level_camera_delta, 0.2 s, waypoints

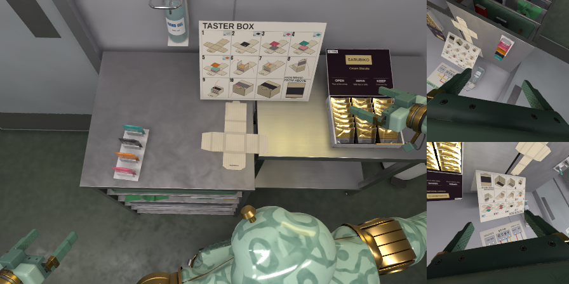R 427 759 410, -52 56 64, -82 -12 -56, 110. L -386 777 53, 27 59 76, -94 33 8, 110. Base. Camera 1934, 0 93 36, 100 0 0

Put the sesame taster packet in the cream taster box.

R499500499500500500500 L499501500500500500500 B509471543
